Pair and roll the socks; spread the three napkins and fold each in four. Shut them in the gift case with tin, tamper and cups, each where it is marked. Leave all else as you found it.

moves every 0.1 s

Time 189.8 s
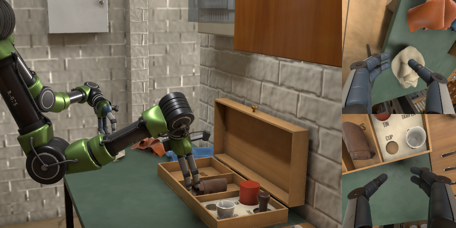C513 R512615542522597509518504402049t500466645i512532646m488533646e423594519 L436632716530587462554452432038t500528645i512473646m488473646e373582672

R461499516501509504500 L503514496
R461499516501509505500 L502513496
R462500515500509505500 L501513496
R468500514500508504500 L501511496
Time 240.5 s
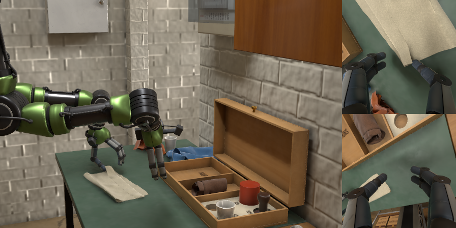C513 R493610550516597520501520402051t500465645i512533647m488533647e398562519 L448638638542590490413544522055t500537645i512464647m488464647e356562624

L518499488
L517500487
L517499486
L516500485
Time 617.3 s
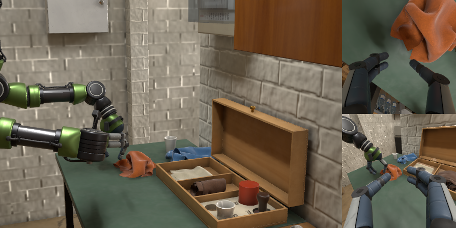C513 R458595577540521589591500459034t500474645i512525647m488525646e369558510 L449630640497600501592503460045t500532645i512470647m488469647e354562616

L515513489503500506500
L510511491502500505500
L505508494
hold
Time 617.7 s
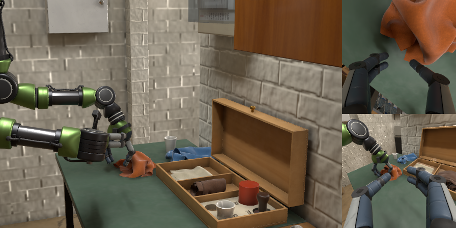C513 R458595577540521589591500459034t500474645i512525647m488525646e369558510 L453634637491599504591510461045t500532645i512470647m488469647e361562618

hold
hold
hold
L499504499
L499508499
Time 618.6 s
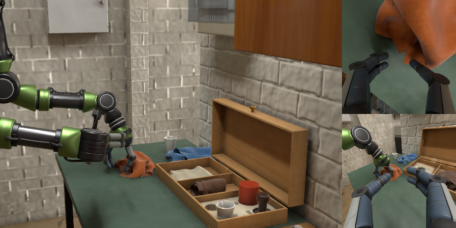C513 R458595577540521589591500459034t500474645i512525647m488525646e369559510 L453639636490599504591510461045t500532645i512470647m488469647e362562618

L500508499
L500506499
L500504499
L498503500
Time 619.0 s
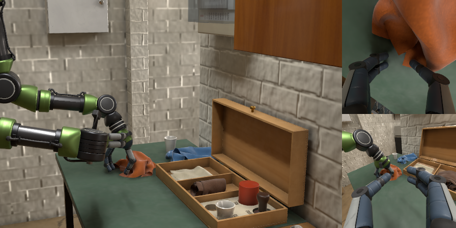C513 R458595577540521589591500459034t500474645i512525647m488525646e369558510 L454642636491599504591510461044t500531645i512470647m488469647e362562618

L496502501t500500501
L493502501
L489502502
L485502503
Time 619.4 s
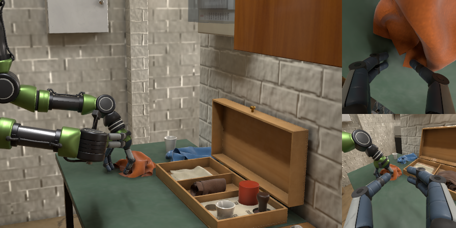C513 R457595577540521589591500459034t500474645i512525647m488525646e369558510 L453642637491600503592509461045t500532645i512470647m488469647e361562618

L482502504
L480502505
L478502505
L476502505
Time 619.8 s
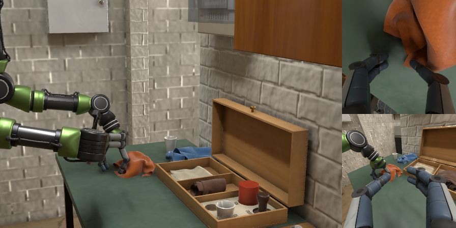C513 R457595577540521589591500459034t500474645i512525647m488525646e369559510 L447642638492600503592509461045t500532646i512470647m488469647e357562617

L475502506t500499500
L475502505
L477502505
L480502504
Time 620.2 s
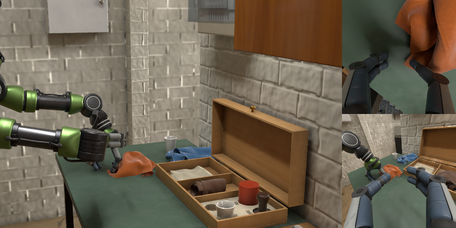C513 R457595577540521589591500459034t500474645i512525647m488525646e369559510 L440642640492600503592509461045t500531645i512470647m488469647e351562614

L484502504t500499501
L488502503
L491502501
Lt500499500
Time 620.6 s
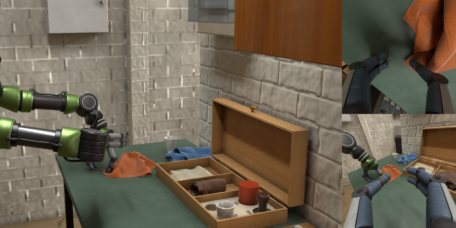C513 R457595577540521589591500459034t500474645i512525647m488525646e369558510 L436642641492600503592509461044t500531646i512470647m488469647e348562613

hold
hold
hold
hold
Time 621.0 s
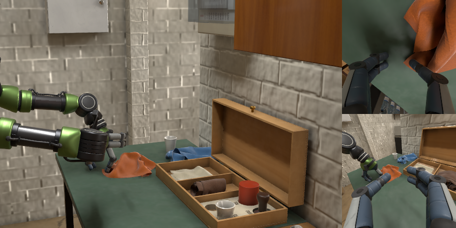C513 R457595577540521589591500459034t500474645i512525647m488525646e369559510 L436642641491600503592509461044t500531646i512470647m488469647e348562613

hold
hold
hold
L499503499499499498500t500496500i500504500m500503500
L500504499498498495500t500495500i500506500m500505500
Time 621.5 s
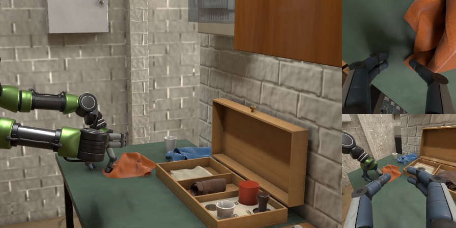C513 R457595577540521589591500459034t500474645i512525647m488525646e369559510 L436642641492600503592509461043t500530646i512470647m488470647e348562613

L501504498498498493500t500495500
L501504498498499493500t500495500i500506500m500505500
L501503498498500495500t500495500i500506500m500505500
L501503499498500496500t500495500i500506500m500505500
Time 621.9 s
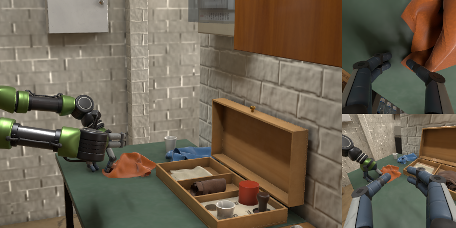C513 R457595577540521589591500459034t500474645i512525647m488525646e369559510 L437642641500600500593500462030t500524645i512477647m488476646e346562611

L502503499t500496500i500506500m500505500
L502503498499500498500t500495500i500506500m500505500
L503503498499500497500t500495500m500505500
L503503498498500497500t500495500i500505500m500505500
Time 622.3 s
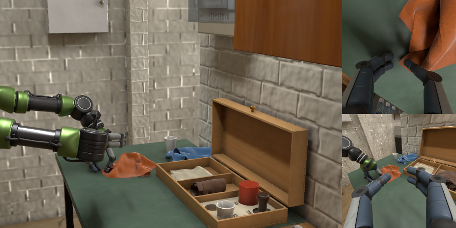C513 R457595577540521589591500459034t500474645i512525647m488525646e369558510 L438642640503600499593497462019t500518645i512482647m488481646e346561611

L503503498t500495500i500505500m500504500
L504502498t500495500i500505500m500504500
L504502497t500495500m500504500
L504502497t500495500i500504500m500504500
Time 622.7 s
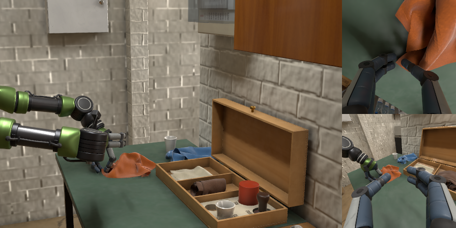C513 R457595577540521589591500459034t500474645i512525647m488525646e369559510 L439643640504600498593495463009t500512645i512487646m488486646e346562611

L503501498t500496500i500504500m500504500
L502501498t500496500i500504500m500504500
L501500499t500496501i500504501m500504501
Lt500496501i500504501m500504501
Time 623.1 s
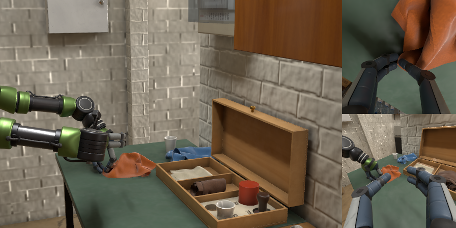C513 R457595577540521589591500459034t500474645i512525647m488525646e369559510 L440642639505600498593495462000t500507645i512491646m488490646e347562612

Lt500496500i500504500m500504500
Lt500495499i500506499m500506499
Lt500498499i500507499m500507499
Li500507499m500507499
Li500503499m500508499
L499501499t500496498i500504498m500504498
Lt500486494i500510495m500510495
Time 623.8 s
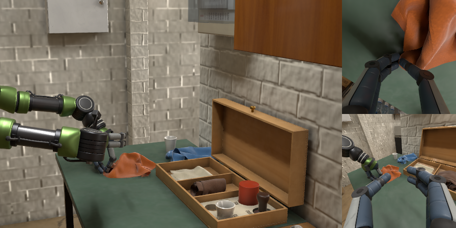C513 R457595577540521589591500459034t500474645i512525647m488525646e369559510 L440642639505600498593495462000t500508647i512493648m488493648e347562612

Lt500478488i500517491m500516491
L499500500t500473484i500522489m500521489
L499497500
L499493500500500499500
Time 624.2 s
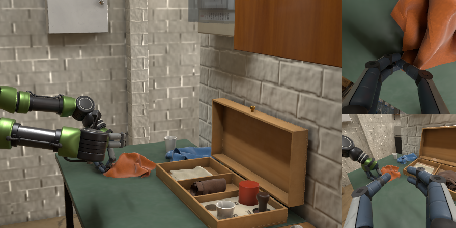C513 R458595577540521589591500459034t500474645i512525647m488525646e369559510 L440642639505600498593495462000t500502644i512495647m488499645e347562612

L500489500500500498500t500479487m500515492
L501486500499500498500
L501483500499500497500
L502479500498500497500
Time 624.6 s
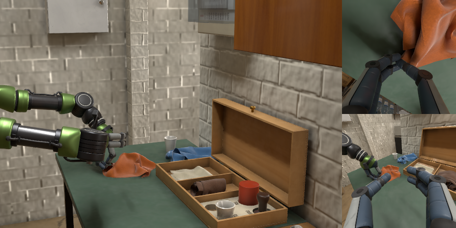C513 R457595577540521589591500459034t500474645i512525647m488525646e369559510 L441638639507600497592492462000t500502644i512495647m488499645e345561611

L502476500498500496500
L504472501498500495500
L505469501498499494500
L506467502498499493500
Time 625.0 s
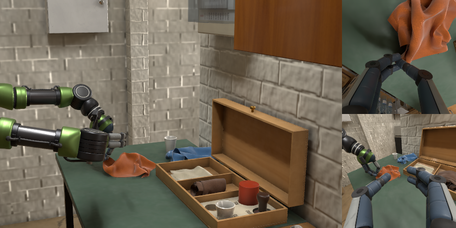C513 R457595577540521589591500459034t500474645i512525647m488525646e369559510 L442629640512599495592487463000t500502644i512495647m488499645e343561610

L507466502497498492500
L508466502497498492500
L509467502497498492500
L509467502497498492500
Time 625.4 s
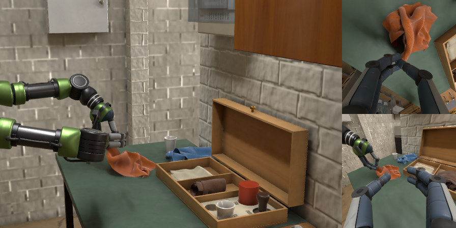C513 R457595577540521589591500459034t500474645i512525647m488525646e369559510 L445618640522597492591477466000t500502644i512495647m488499645e342561608

L509467502497498492500
L509467503497497492500
L509467503497497491500
L509466503497497491500
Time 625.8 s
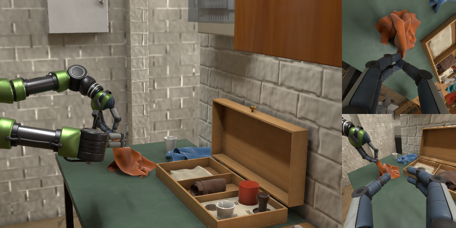C513 R457595577540521589591500459034t500474645i512525647m488525646e369559510 L449607641531595489589467469000t500501644i512495647m488498645e342561608

L509466502497498491500
L509466502497498492500
L509466502497498492500
L508466502498497492500
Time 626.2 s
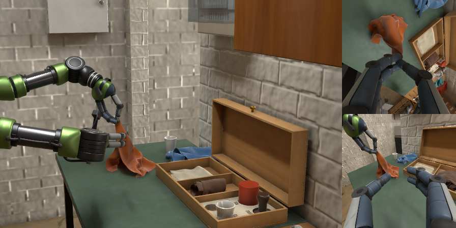C513 R457595577540521589591500459034t500474645i512525647m488525646e369559510 L452595642540591487586458473000t500501644i512495647m488498645e342561607

L508467502498497492500
L507466502498498492500
L507466502498498492500
L507466501498498492500
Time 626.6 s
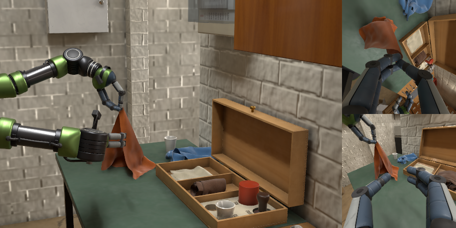C513 R457595577540521589591500459034t500474645i512525647m488525646e369559510 L455584643549586486583449476000t500501644i512496647m488498645e343561607

L508466501498497492500
L508466502498498492500
L507466502498498492500
L507466502498498491500
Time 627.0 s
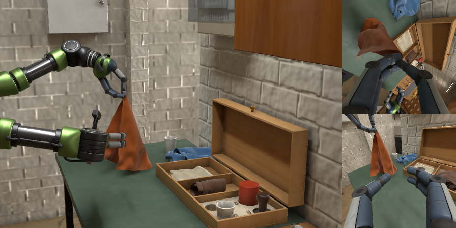C513 R457595577540521589591500459034t500474645i512525647m488525646e369559510 L458572643557581486578441480000t500501644i512496647m488498645e344561608

L507466502498497491500
L507466501498497492500
L507466501498497492500
L507466501498498492500
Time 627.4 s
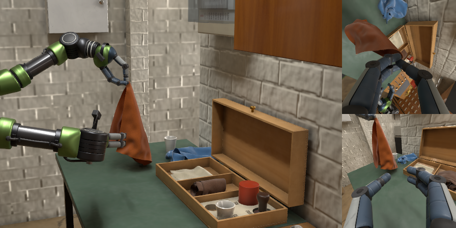C513 R457595577540521589591500459034t500474645i512525647m488525646e369559510 L461560644565575486573434484000t500501644i512496647m488498645e346561609

L507466501498498492500
L506467502498498492500
L505469501498498492500
L505472501499498493500
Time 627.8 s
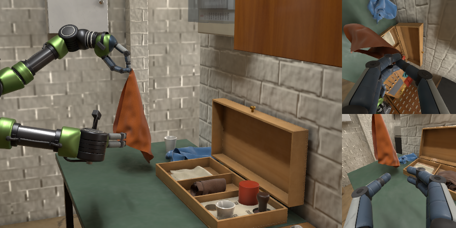C513 R457595577540521589591500459034t500474645i512525647m488525646e369559510 L464549645572568486567427487000t500501644i512496647m488498645e348562610

L504476500499498494500
L503479500499498495500
L503482500499498496500
L502485500500499496500
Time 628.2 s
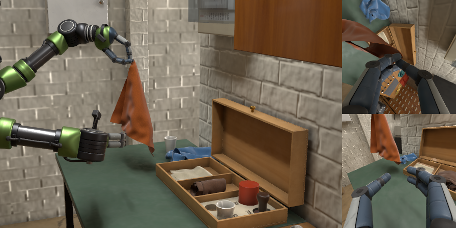C513 R457595577540521589591500459034t500474645i512525647m488525646e369559510 L465542645576564487563423490000t500501644i512496647m488498645e350562612

L501489500500499497500
L500492500
hold
hold
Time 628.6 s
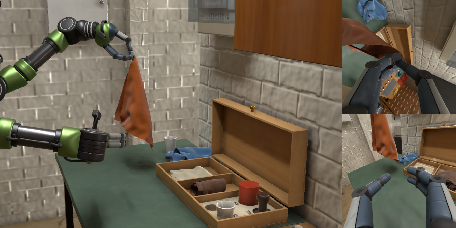C513 R457595577540521589591500459034t500474645i512525647m488525646e369559510 L466539645578562488561421490000t500501644i512496647m488498645e350562612

hold
hold
hold
hold
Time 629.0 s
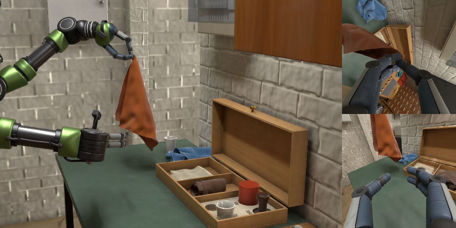C513 R457595577540521589591500459034t500474645i512525647m488525646e369559510 L466539645578562488561421490000t500501644i512496647m488498645e350562612

hold
hold
hold
hold
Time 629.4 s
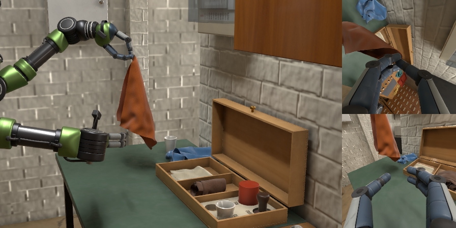C513 R457595577540521589591500459034t500474645i512525647m488525646e369559510 L466539645578562488561421490000t500501644i512496647m488498645e350562612

hold
hold
hold
hold
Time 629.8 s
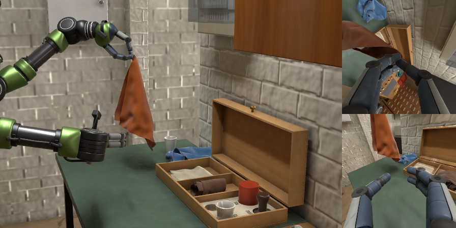C513 R457595577540521589591500459034t500474645i512525647m488525646e369559510 L466539645578562488561421490000t500501644i512496647m488498645e350562612

hold
hold
hold
R498500503500501500500t500501500i500498500m500499500
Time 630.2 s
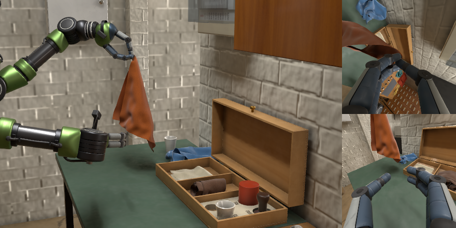C513 R457595577540521589591500459034t500474645i512525647m488525646e369559510 L466539645578562488561421490000t500501644i512496647m488498645e350562612

R496499507501502500500t500502500m500498500
R493499513501504499500t500510497i500492498m500492498
R491499518502505499500t500501500i500498500m500499500
R488499524502507498500t500509498i500492498m500493499
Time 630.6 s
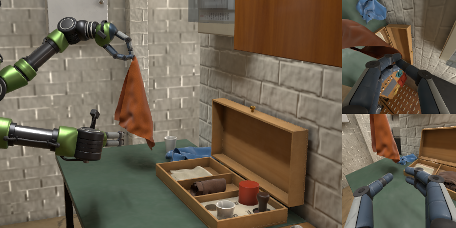C513 R456595581544520588590500456024t500479644i512520646m488520646e367558507 L466539645578562488561421490000t500501644i512496647m488498645e350562612

R486499529503508498500t500498502i500501501m500501501
R486499531504509498500t500504499i500496499m500497499
R485499532504509498500t500497501i500503501m500502501
R485499532504508498500
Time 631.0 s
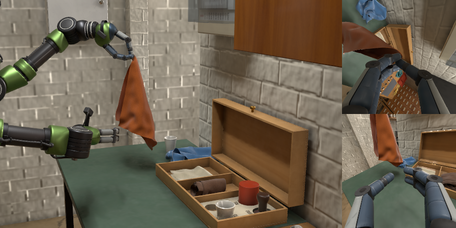C513 R452595592552515584585500447020t500481644i512518646m488519646e366556498 L466539645578562488561421490000t500501644i512496647m488498645e350562612

R485499532504507497500t500497501
R486499532503506498500
R486499533503505498500
R486499533502504499500
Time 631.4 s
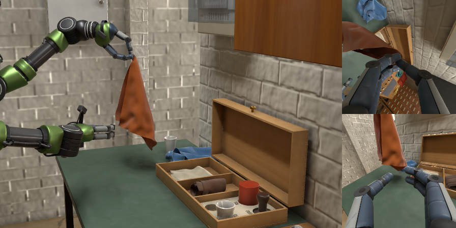C513 R448594603559511580580500440025t500478645i512521647m488521647e373557490 L466539645578562488561421490000t500501644i512496647m488498645e350562612

R485499533502503499500
R486499533
R488498533
R491498534
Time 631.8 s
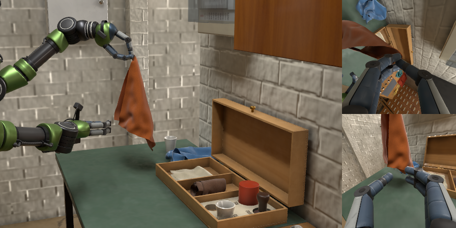C513 R444594614562509578579500438025t500478645i512521647m488521647e382558490 L466539645578562488561421490000t500501644i512496647m488498645e350562612

R494497534
R496497535
R498498534
R500498531
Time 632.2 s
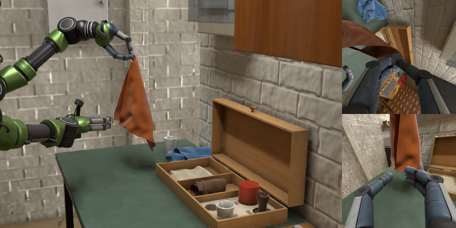C513 R443593626562509578579500438025t500478645i512521647m488521647e388561497 L466539645578562488561421490000t500501644i512496647m488498645e350562612

R501498526
R502498520
R501499515
hold
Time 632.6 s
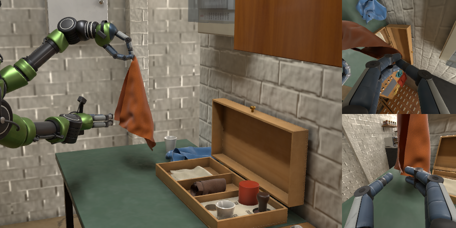C513 R443593634561509578579500438025t500478645i512521647m488521647e392562503 L466539645578562488561421490000t500501644i512496647m488498645e350562612

hold
R499499500
hold
hold
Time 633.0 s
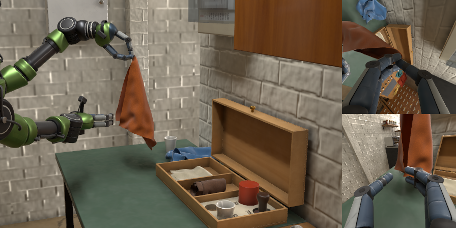C513 R443593635561509578579500438025t500478645i512521647m488521647e392562504 L466539645578562488561421490000t500501644i512496647m488498645e350562612

hold
hold
hold
hold
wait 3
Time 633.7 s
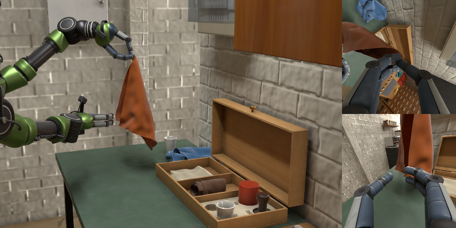C513 R443593635561509578579500438025t500478645i512521647m488521647e392562504 L466539645578562488561421490000t500501644i512496647m488498645e350562612

hold
hold
hold
hold
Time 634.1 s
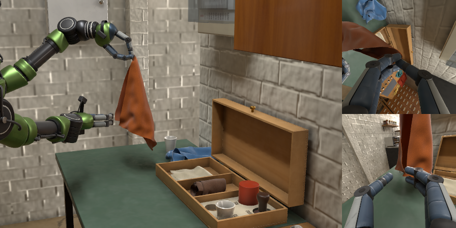C513 R443593635561509578579500438025t500478645i512521647m488521647e392562504 L466539645578562488561421490000t500501644i512496647m488498645e350562612

hold
hold
hold
hold
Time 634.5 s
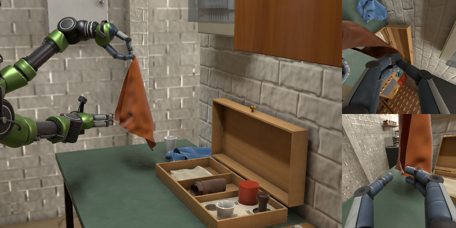C513 R443593635561509578579500438025t500478645i512521647m488521647e392562504 L466539645578562488561421490000t500501644i512496647m488498645e350562612

hold
hold
hold
hold
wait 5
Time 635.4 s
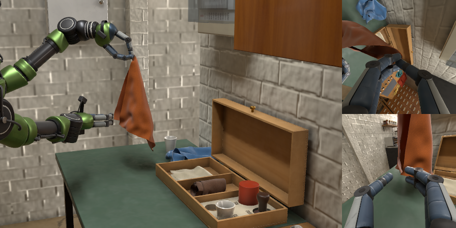C513 R443593635561509578579500438025t500478645i512521647m488521647e392562504 L466539645578562488561421490000t500501644i512496647m488498645e350562612

hold
hold
hold
hold
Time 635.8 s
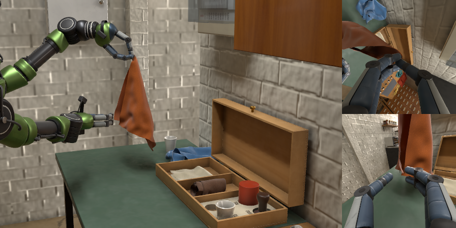C513 R443593635561509578579500438025t500478645i512521647m488521647e392562504 L466539645578562488561421490000t500501644i512496647m488498645e350562612

hold
hold
hold
hold
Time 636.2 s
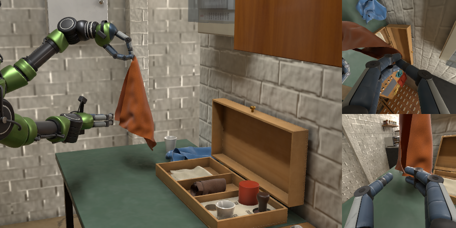C513 R443593635561509578579500438025t500478645i512521647m488521647e392562504 L466539645578562488561421490000t500501644i512496647m488498645e350562612

hold
hold
hold
hold
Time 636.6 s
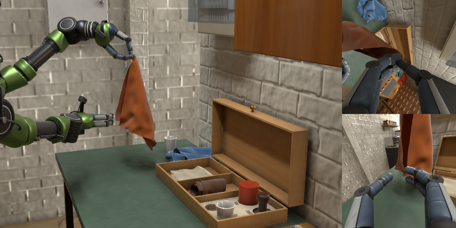C513 R443593635561509578579500438025t500478645i512521647m488521647e392562504 L466539645578562488561421490000t500501644i512496647m488498645e350562612

hold
hold
hold
hold
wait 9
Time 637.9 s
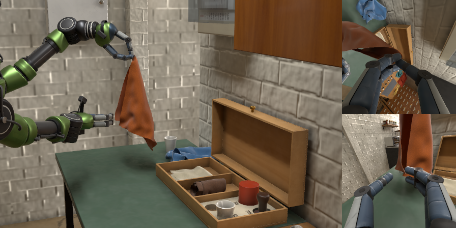C513 R443593635561509578579500438025t500478645i512521647m488521647e392562504 L466539645578562488561421490000t500501644i512496647m488498645e350562612

hold
hold
hold
hold
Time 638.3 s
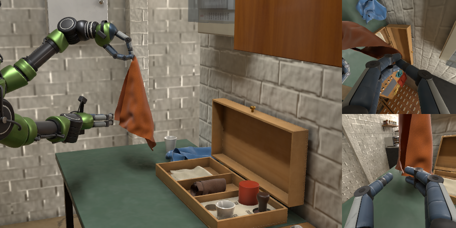C513 R443593635561509578579500438025t500478645i512521647m488521647e392562504 L466539645578562488561421490000t500501644i512496647m488498645e350562612

hold
hold
hold
hold
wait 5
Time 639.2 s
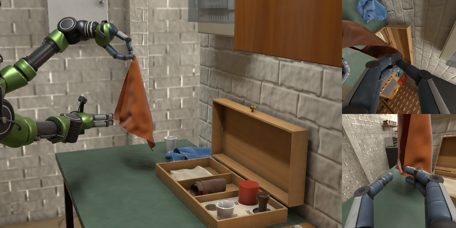C513 R443593635561509578579500438025t500478645i512521647m488521647e392562504 L466539645578562488561421490000t500501644i512496647m488498645e350562612

hold
hold
hold
hold
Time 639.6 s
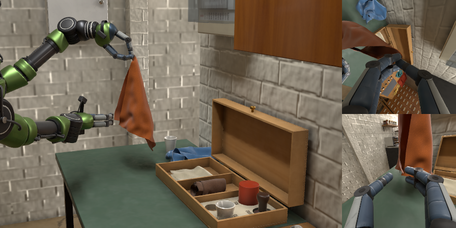C513 R443593635561509578579500438025t500478645i512521647m488521647e392562504 L466539645578562488561421490000t500501644i512496647m488498645e350562612

hold
hold
hold
hold
